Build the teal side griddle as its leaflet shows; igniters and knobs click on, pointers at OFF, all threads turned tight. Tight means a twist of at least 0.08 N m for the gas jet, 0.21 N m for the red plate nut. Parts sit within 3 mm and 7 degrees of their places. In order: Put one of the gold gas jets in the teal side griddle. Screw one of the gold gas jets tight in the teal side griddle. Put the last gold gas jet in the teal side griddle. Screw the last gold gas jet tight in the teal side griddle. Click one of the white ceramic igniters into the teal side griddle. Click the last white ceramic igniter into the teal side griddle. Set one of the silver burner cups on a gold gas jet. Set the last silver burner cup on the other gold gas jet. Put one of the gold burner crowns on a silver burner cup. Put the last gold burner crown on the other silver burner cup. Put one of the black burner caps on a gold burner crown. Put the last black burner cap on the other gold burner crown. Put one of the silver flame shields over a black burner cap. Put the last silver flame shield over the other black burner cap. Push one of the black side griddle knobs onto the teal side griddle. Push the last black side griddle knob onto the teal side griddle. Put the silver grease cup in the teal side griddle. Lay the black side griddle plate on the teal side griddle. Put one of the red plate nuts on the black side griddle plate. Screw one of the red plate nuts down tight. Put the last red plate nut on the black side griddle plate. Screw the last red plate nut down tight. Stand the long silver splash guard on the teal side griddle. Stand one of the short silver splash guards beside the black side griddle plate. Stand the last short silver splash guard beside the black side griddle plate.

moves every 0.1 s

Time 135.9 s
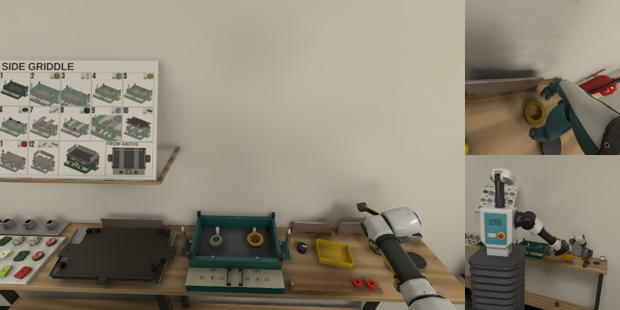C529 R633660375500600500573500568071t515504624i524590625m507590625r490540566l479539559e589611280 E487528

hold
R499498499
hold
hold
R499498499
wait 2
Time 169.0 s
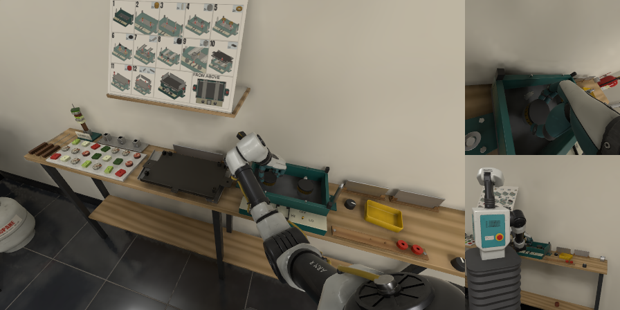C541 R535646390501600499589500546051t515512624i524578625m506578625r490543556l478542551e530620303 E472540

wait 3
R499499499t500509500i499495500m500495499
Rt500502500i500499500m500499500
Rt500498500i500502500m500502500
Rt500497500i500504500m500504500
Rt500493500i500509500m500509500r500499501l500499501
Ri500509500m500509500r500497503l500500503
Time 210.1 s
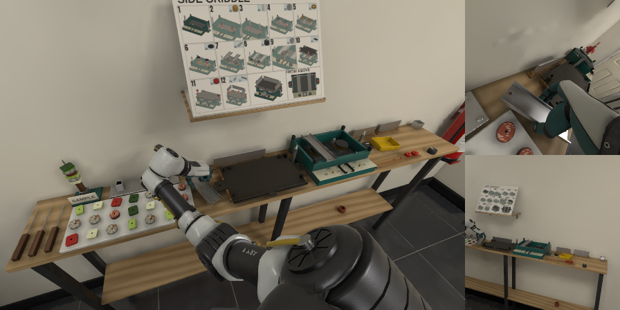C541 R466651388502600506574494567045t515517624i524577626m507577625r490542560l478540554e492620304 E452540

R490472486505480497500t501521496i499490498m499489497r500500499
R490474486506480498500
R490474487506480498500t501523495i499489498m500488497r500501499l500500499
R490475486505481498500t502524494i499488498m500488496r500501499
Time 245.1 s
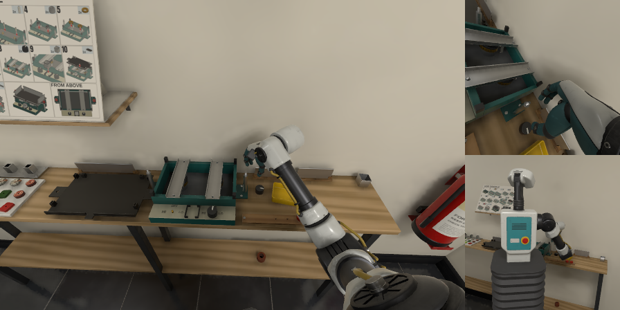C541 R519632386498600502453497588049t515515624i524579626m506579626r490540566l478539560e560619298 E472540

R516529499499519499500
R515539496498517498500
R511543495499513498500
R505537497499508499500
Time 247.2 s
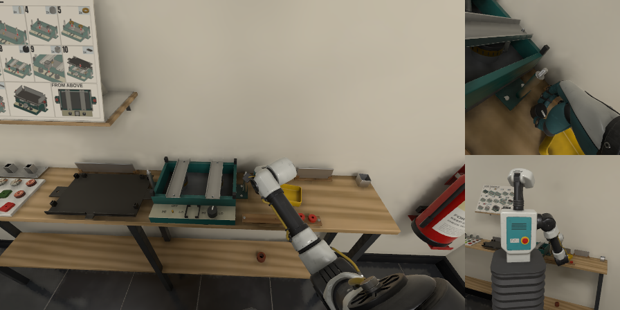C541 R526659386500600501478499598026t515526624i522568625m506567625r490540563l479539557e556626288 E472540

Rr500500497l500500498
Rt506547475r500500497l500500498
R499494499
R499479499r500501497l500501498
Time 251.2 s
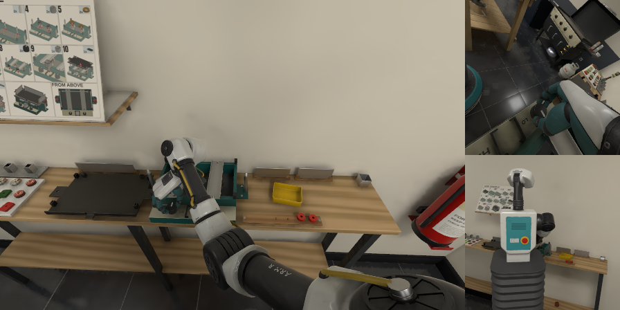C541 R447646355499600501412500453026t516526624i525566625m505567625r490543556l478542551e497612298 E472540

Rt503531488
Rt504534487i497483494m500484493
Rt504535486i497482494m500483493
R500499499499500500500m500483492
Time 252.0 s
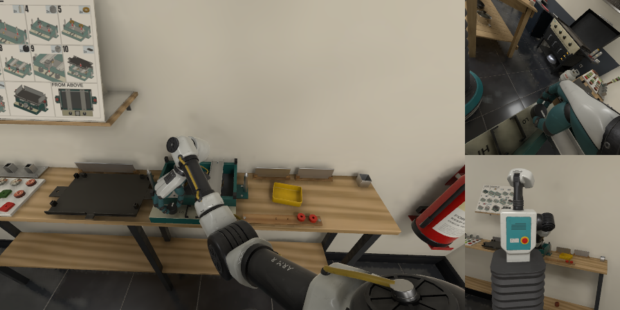C541 R447647355495600494415493448025t516526624i524566625m504566625r490543556l478542551e499610302 E472540

R499505498t503535486
R499507498t504542480i497478492m501480491
R499498499t505548474i496474489m501477488
Rm500477489
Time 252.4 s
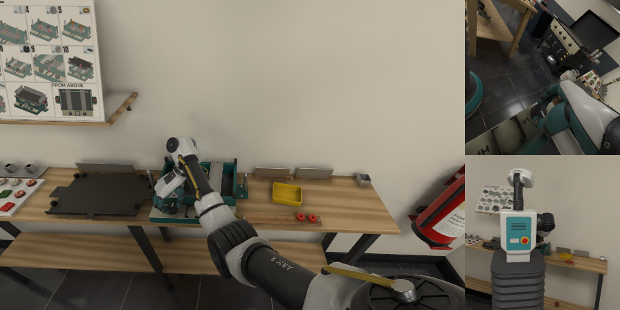C541 R446647356495600494415493448026t516525624i520566625m509567625r490543556l478542551e498610303 E472540

R499498499m498477489
Ri501475490
hold
Rt500548474
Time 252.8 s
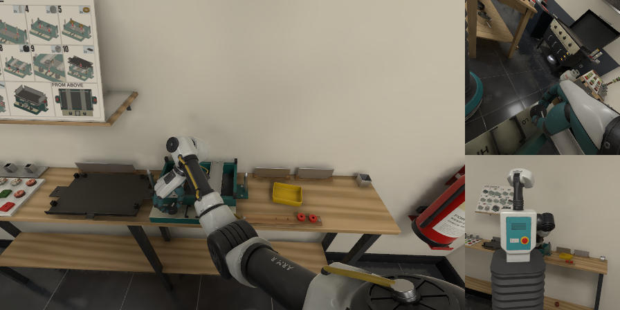C541 R447647355495600494415493448025t519526624i520566625m506566625r490543556l478542551e499610302 E472540

Rt499546476i501476490m500479490
R500500499t497540482i501480493m500483493l500501499
R500503499t498534486i500483494m499485494
R500505499t502532487i499485495m497483493
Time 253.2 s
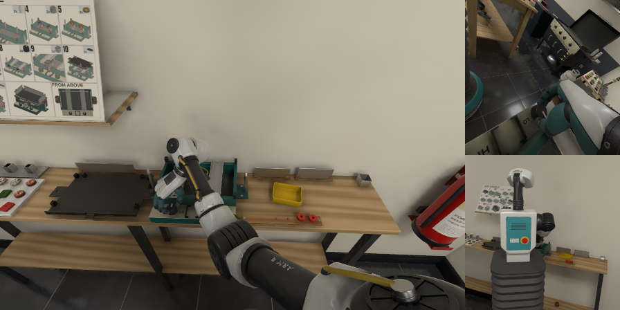C541 R447648355495600494415493448025t510527624i523566625m508569626r490543555l478542550e499610302 E472540

R499505499t506534486i498483494m497480491l501500500
R499505499t507538483i497481493m497477490
R499505499t509545477i496477491m498474487
Rt509546476m498474487
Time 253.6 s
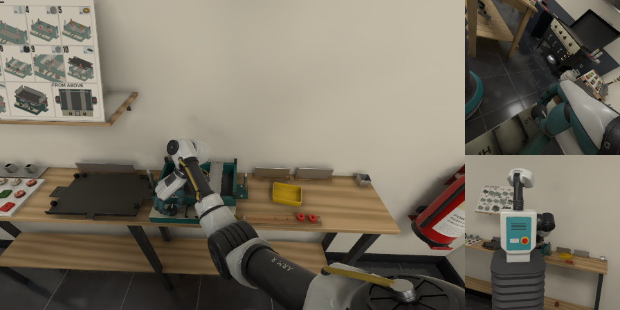C541 R446650356495600495415493448025t511527624i524565625m511568625r490543555l478542550e499610302 E472540

R499498500i497476490
R499498500
hold
Rt509546475i493476490m506480491
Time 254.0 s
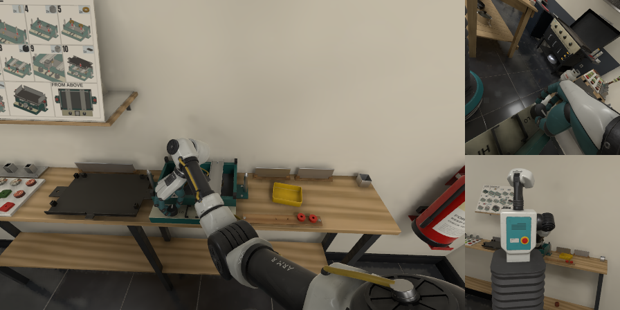C541 R447649355495600494415493448021t512528623i527565625m499563623r490543555l478542550e499610302 E472540

hold
hold
R499502498t507544477i496473489m506480490
R499506498
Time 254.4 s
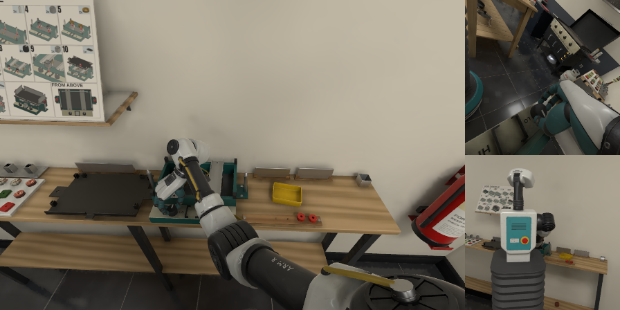C541 R447649355495600495415493448023t516528623i519569625m499563624r490543555l478542550e499610302 E472540

R500509497t505543478
R501513496t503545476
R502516496t501546475i504470488
R502519495t504546475i504472490
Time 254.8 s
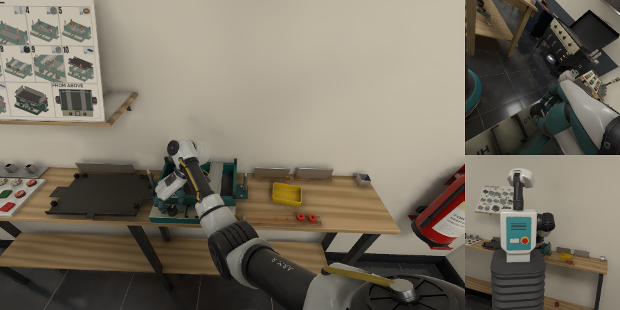C541 R446650356494600496415492448023t518527624i517569625m499562623r490543555l478542550e499611303 E472540

R502519495
hold
hold
hold
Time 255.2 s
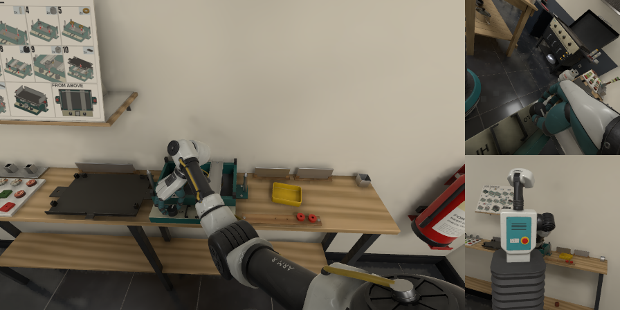C541 R446650357493600496415492449022t520528623i522569625m500561622r490543555l478542550e499611302 E472540

R501508496
R500500498498499499500
R499499499498495499500
R499500498499490499500
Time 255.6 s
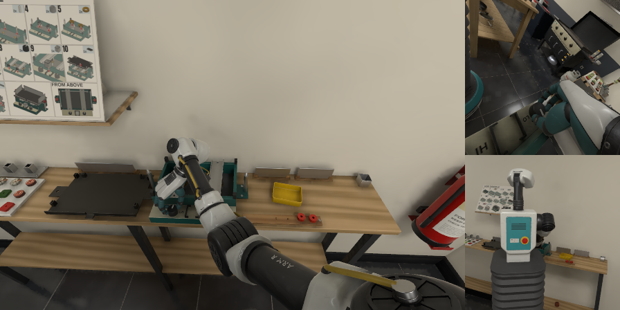C541 R446650356495600494417492445022t521528623i522569626m500560623r490543555l478542550e499609303 E472540

R500500498500488500500
R500500497500488500500i498471489m505485492
R500500497500491500500
hold
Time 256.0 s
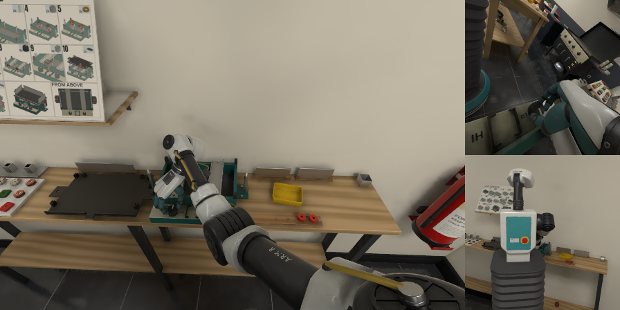C541 R446650356495600494424492435022t526528623i521570626m504560623r490543555l478542550e497604306 E472540

Rt495544477i499471489
Rt493542478
Rt493542479i498473490m501485492
Rt492540481i496474491m501486493
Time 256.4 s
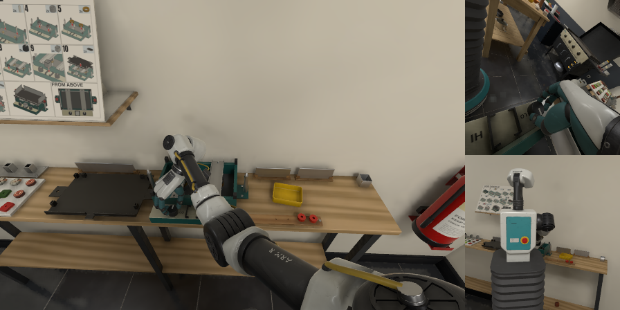C541 R446650356495600495424492436022t525528623i524570626m504561623r490543555l478542550e497605305 E472540

Rt492538482i496475492m501487493
R502500495t492537483i497476492
Rt492536484i498477492m501488493
R500498498500500500500
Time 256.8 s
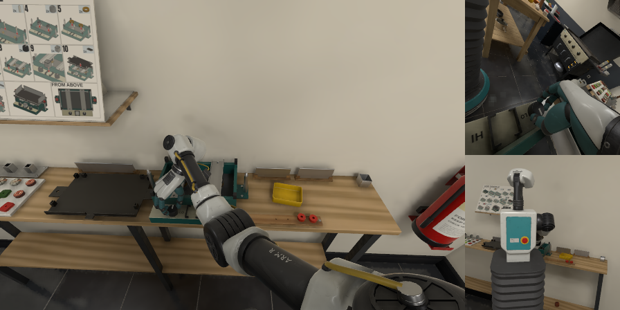C541 R446650356494600495424492436022t524528624i525570626m504561623r490543555l478542550e497605306 E472540

hold
Rt493536484
hold
R499499499500500500500
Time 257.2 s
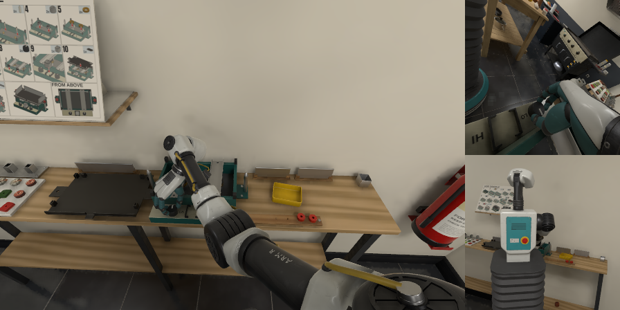C541 R446650357494600495423492437023t522528624i525569626m504562624r490543555l478542550e497605306 E472540

hold
hold
hold
Rt497526491i497484496m501490495
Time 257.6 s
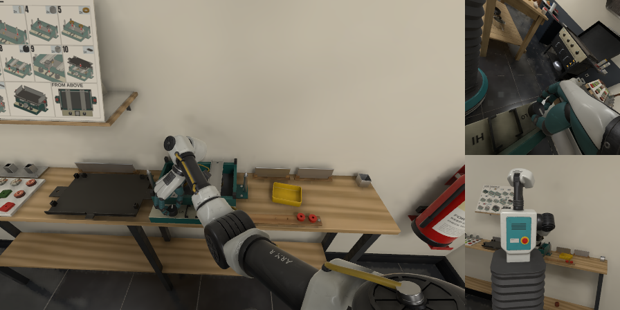C541 R446650357494600495423492437023t521527624i525569626m504562624r490543555l478542550e497606306 E472540

Rt499508498i499495499m500497499
Rt500499500i500501500m500501500
Rt500497500i500504500m500503500
Rt499495500i500505500m500505500
Rt495489500i499511500m501514501r500499502l500499501
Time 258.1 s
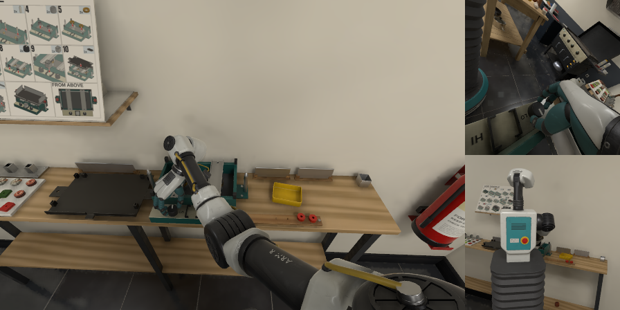C541 R446650357494600495423492437030t523524624i525573626m504566624r490543555l478542550e497606306 E472540

Rt492488500i499505500m502511501r500498506l500499504
Rt490489500m502507501r500498504l501497507
Rt490490500i499498500r500498506l501499504
Rt489491499r500499505l500500502
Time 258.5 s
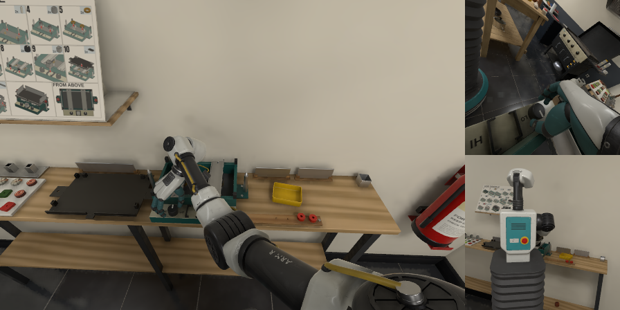C541 R446650356494600495423492437044t520518624i524578626m506577625r490541561l478540556e497606306 E472540

Rt489491499r500500505l500500502
Rt489491499r500500502
Rt488491499r500500501
Rl500500501
Rt488490499
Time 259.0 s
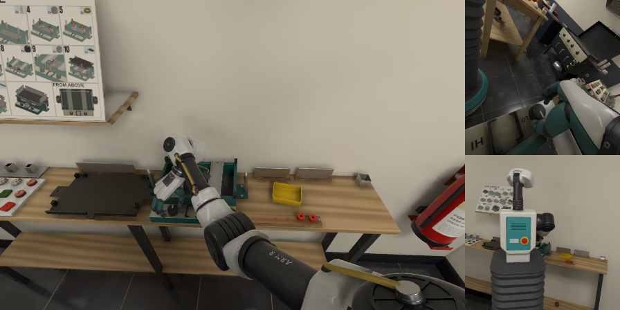C541 R446650356494600495423492437044t517518624i524577626m506577625r490540566l478540558e497606306 E472540

Rt488491499i500499499l501500501
R501498504500499499500t488491499
R503499502499500497500t487492499i500499500
R503500502499501496500l500499501
R503500502500503497500
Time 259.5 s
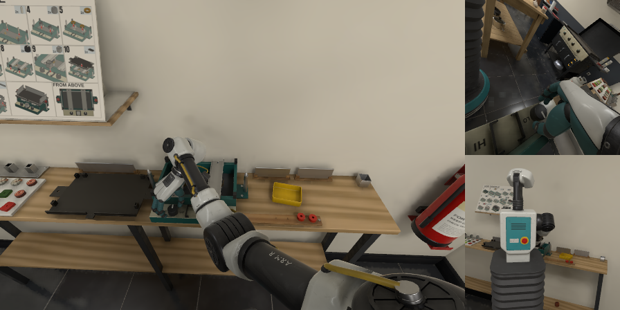C541 R446650356497600495421494438044t513517624i524576625m506577625r490540566l479539559e497607305 E472540

R502500503501504498500
R502500503501505498500t493492499
R503500503501505498500t495492499
R503500503502506498500t497492499
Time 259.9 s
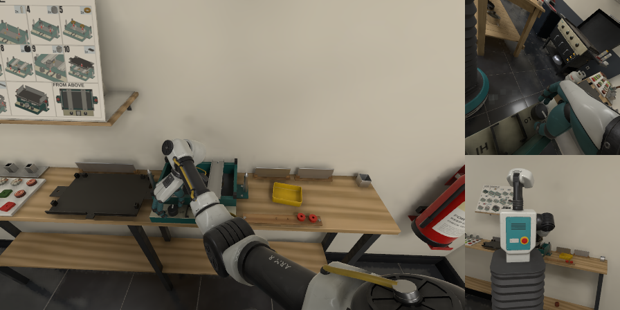C541 R447651355499600496417497444044t509517624i524576626m506577625r490540566l478539560e497609303 E472540

R503500502502506498500t499492500
R503499502501505498500t499492500
R502499501501504498500t500494500
Rt500496500
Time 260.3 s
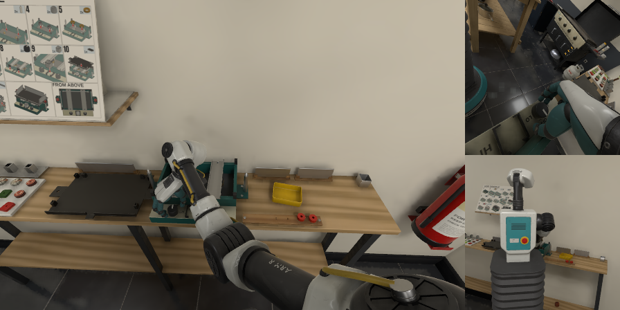C541 R447651356501600498414500450048t511514624i524576626m506577625r490540566l478539560e497610300 E472540

Rt501497500
Ri500498500m500499500
Rt502512500i500488500m500488500
Rt502513500i500488500
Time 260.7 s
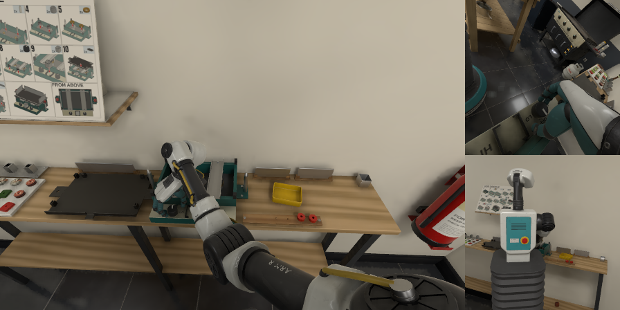C541 R447651356502600499413501450043t513515625i524573626m506573625r490540566l478539560e497611300 E472540

Rt502513500i500498500m500492500
Rt501501500i499496499m500498499
R503500500t501506498i499492498m500495498r500500499l500500499
Rt502517495i498486497m500489496r500500497l501500497
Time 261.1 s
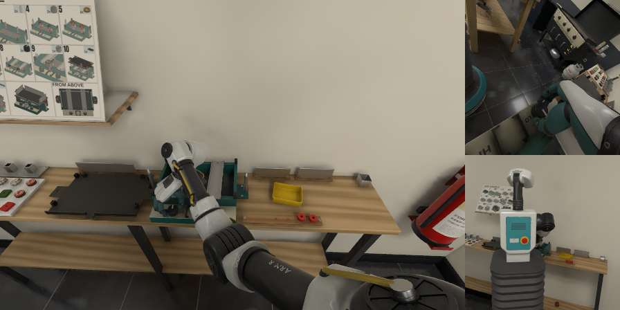C541 R447651356501600498413500450030t515525624i524570626m506570626r490540565l478539559e497611300 E472540

Rt503525491i498483495m500485494
Rt503524492i498483495r500500497l501501497
Rr500500497l501501497
hold
R502499500500503499500r500500497l500500498
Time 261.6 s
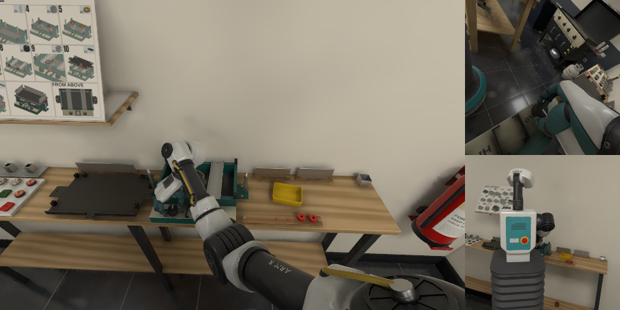C541 R447651356501600498413500450028t515526624i525569626m506569625r490540561l479540555e497611300 E472540

R502499500500508499500l500500498
R502499500500511499500r500501497l500500498
R502499500501513499500
R502499500501510499500r500501498l500501499
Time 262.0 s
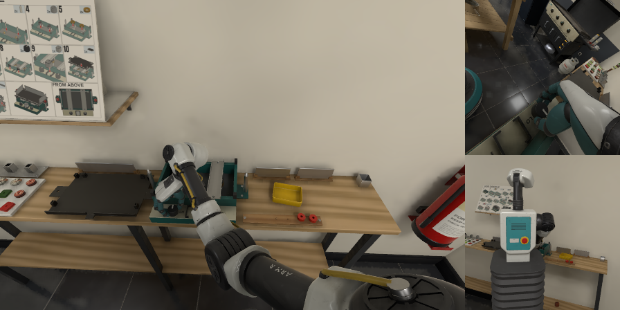C541 R447651356502600498408501461028t513526624i525568626m506570625r490541558l479540553e498613298 E472540

hold
R502499500500502500500
Rt506522493i497485495r500501499l500501499
Rt503511497i498493498m500493498
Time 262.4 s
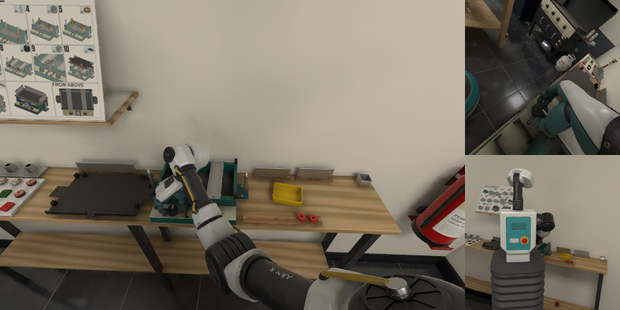C541 R447651356501600498407501465028t513526624i525568626m506570625r490541557l478541552e498614297 E472540

Rt499500500i500501500m500501500r500499500l500499500
Rt499498500i500502500m500502500r500499501l500499501
Rt499496500i500504500m500504500
Rt501492500i499508499m500506499r500500502l501500502
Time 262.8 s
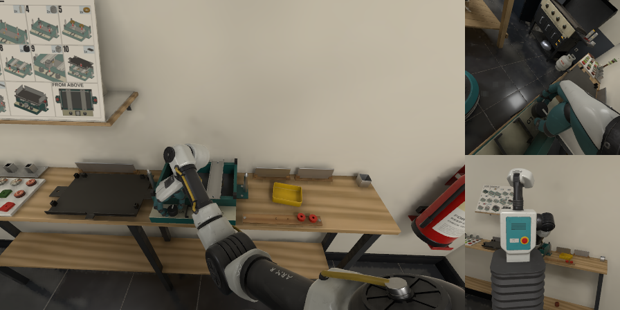C541 R447651356501600498406501465034t513524624i525572626m506573626r490541557l478541552e498614297 E472540

R501500500t501494500m500506499r500499504l501499505
Rt502496501i499503500m500502500
Rr500500505l500500505
Ri499498500m500498500l500500504
